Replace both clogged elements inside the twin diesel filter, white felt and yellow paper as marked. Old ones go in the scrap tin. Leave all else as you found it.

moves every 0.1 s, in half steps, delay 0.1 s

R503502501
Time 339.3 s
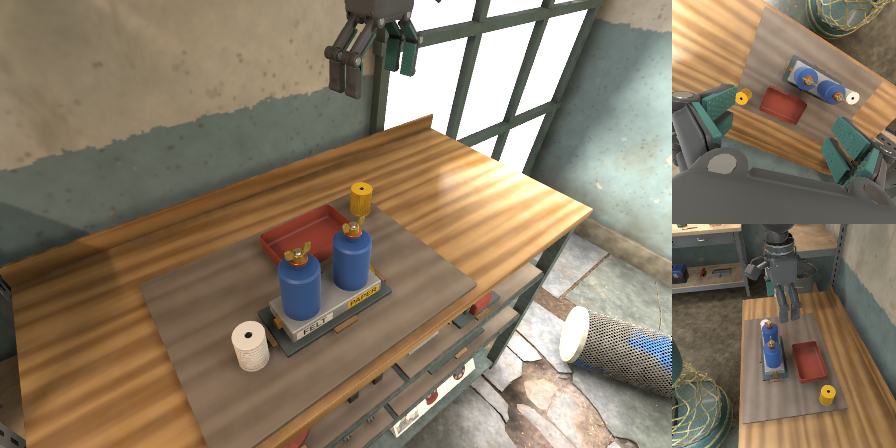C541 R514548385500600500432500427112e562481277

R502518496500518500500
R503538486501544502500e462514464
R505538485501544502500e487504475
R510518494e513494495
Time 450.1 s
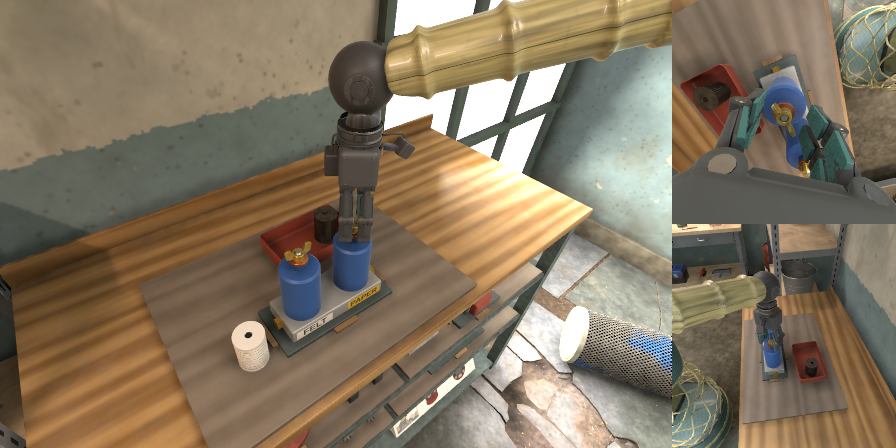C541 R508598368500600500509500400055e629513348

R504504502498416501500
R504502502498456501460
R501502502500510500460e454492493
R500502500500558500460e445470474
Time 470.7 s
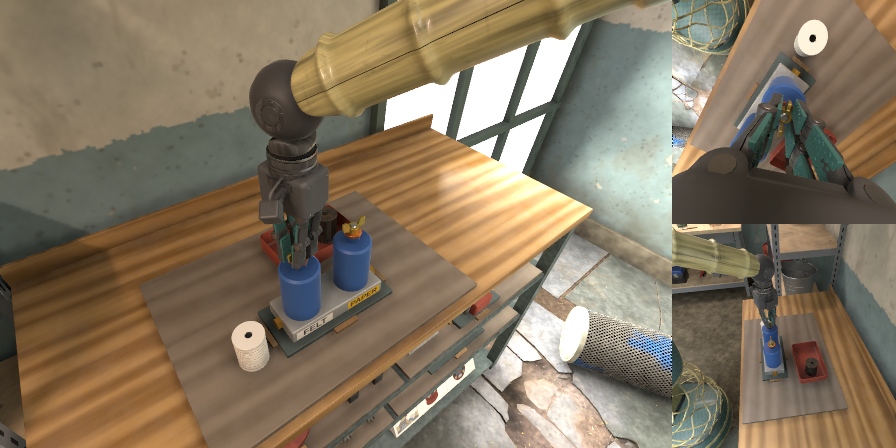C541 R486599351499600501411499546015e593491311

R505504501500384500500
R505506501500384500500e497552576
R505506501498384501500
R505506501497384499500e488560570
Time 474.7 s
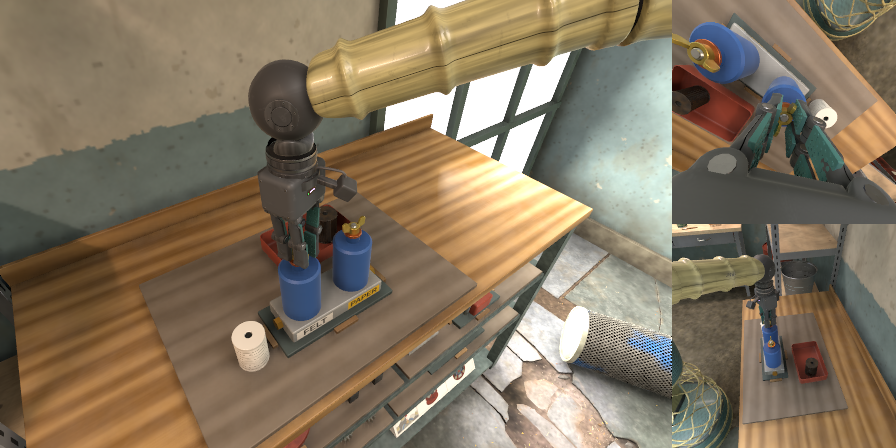C541 R486599351500600501460501408016e608510342

R504504500498386501500e468560547
R504504500498386501500
R504506500498386501500e461558537
R504506500498398501500
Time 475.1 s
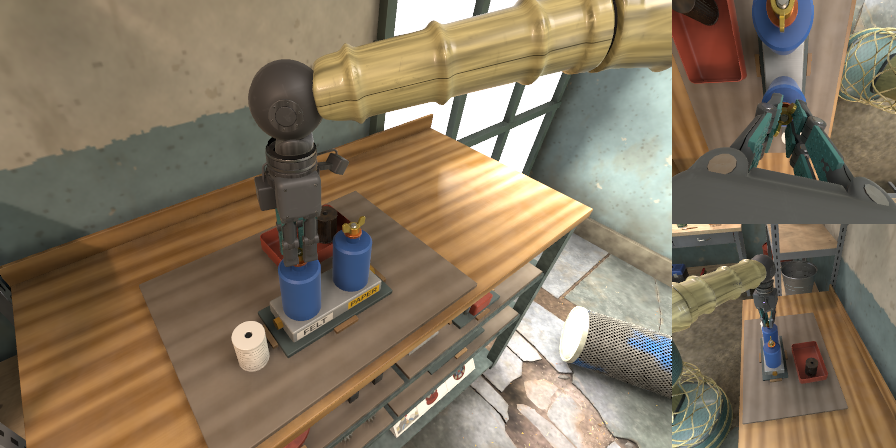C541 R486599352499600501543501410016e611522354

R504506500498416501500e457544521
R504506500500442500500
R504506500499472498500
hold
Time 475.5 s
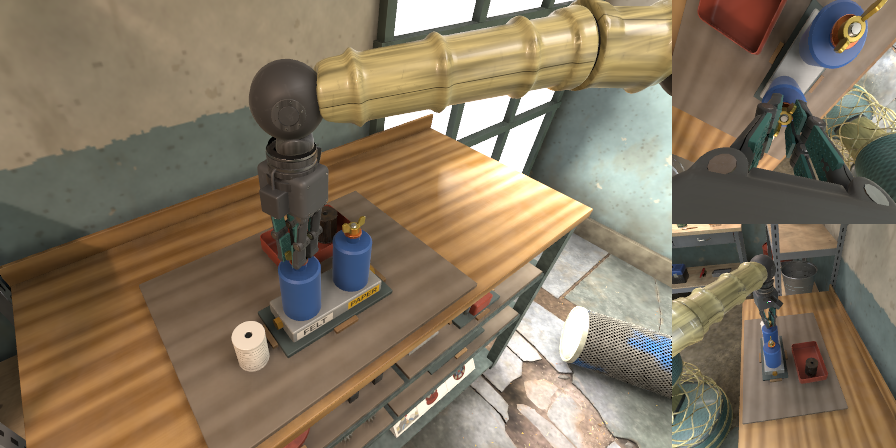C541 R486598352499600501584501445016e612531361

hold
R504506500500526500540
R503506501499554498500e450476474
R503502501499580498500
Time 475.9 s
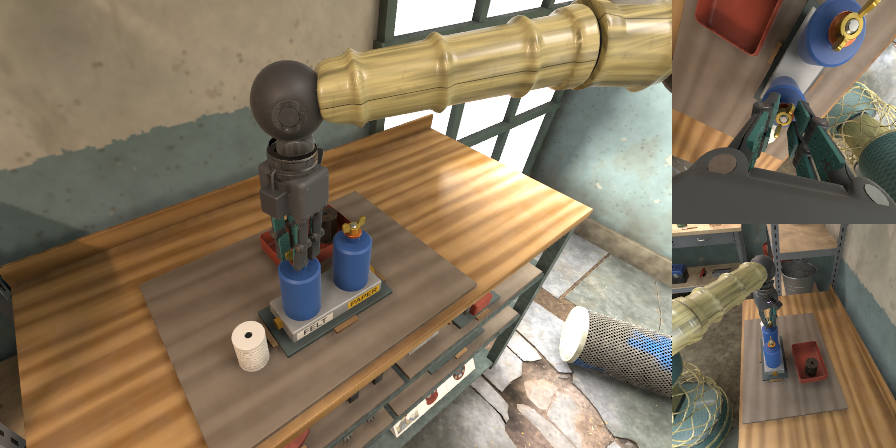C541 R486599352499600500577501436032e613530360

R501500502499600498500e446452453
R503500501499612498500e446450448
R503500501500614500500
R503500501502614499500e442444437
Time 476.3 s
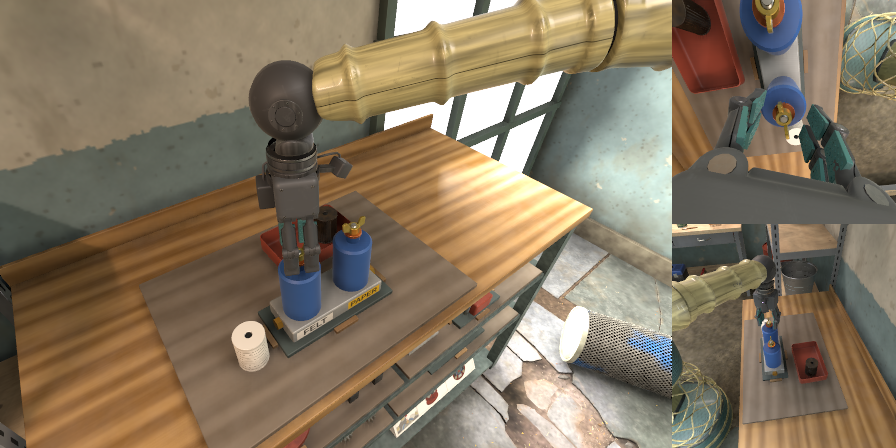C541 R486599352500600500512500401056e611521353

R503500501502616499500
R504502502500618500500e436448431
R503500501499618498500
R504500502499618498500e428454422
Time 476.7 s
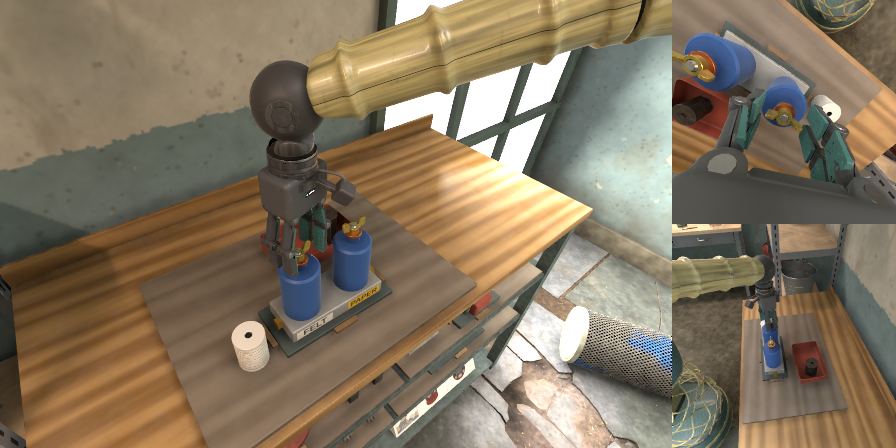C541 R486599351500600500431500427056e608509341

R503500501500618500500
R503500501500618500500e423460413
R504498502500616500500
R502500503500600500500e421474419
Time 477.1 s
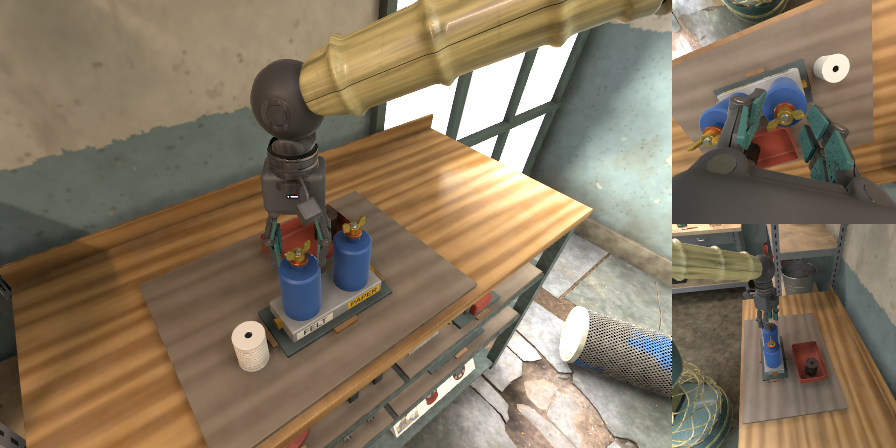C541 R486599351499600500400499508056e601498325

R503502501500578500460
R504502502500528500460
R504502502500474500460e469518511
R502502503500428500472
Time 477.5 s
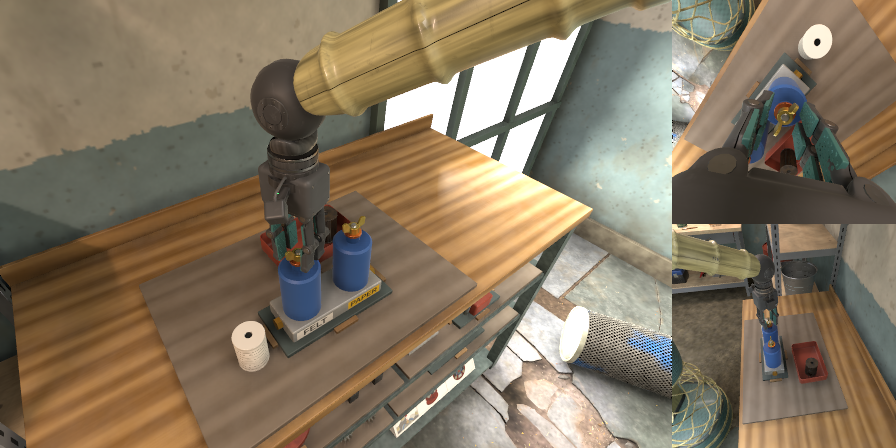C541 R486599351499600500411499545025e595492314

R504504502500398500500e494542564
R504504502500384500500
R504504502500380500493e493556574
R504504502498378501500
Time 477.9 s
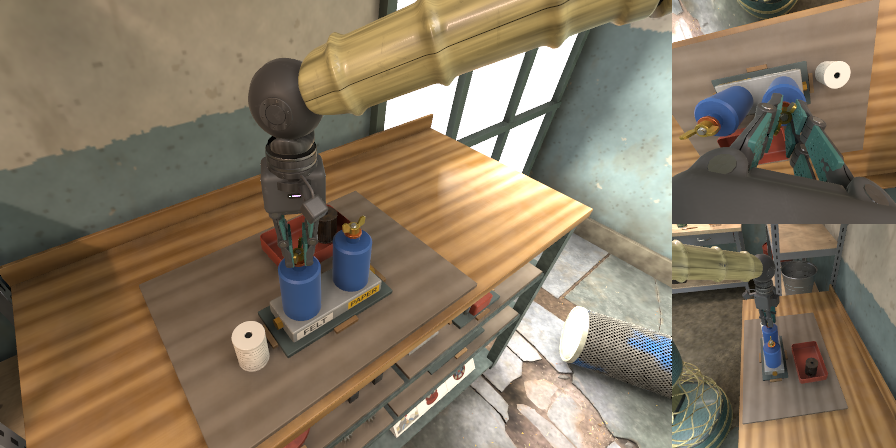C541 R486599351500600501404500473016e602499327

R504506502498378501500e486562566
R504506502498380501500
R504506502498380501500e476564558
R504506502498382501500
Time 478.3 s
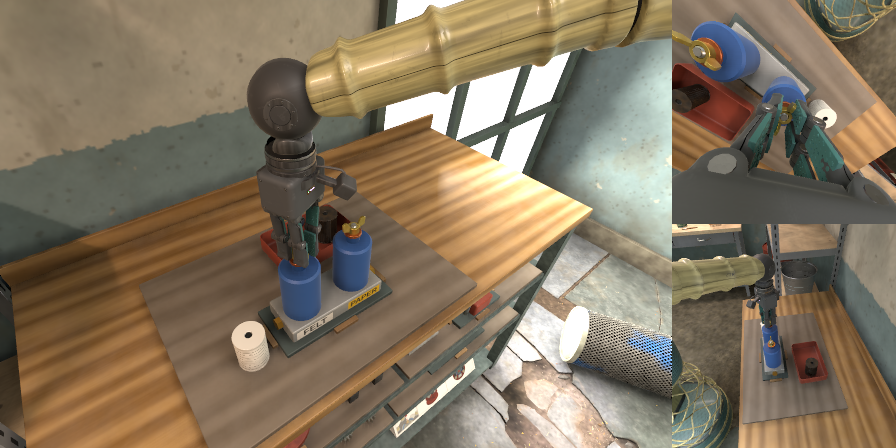C541 R486598351500600501461501408015e608510343

R504506502498384501500e469564549
R504508502498384501500
R504508502497384502500e462560539
R503508501498398501500e460554531
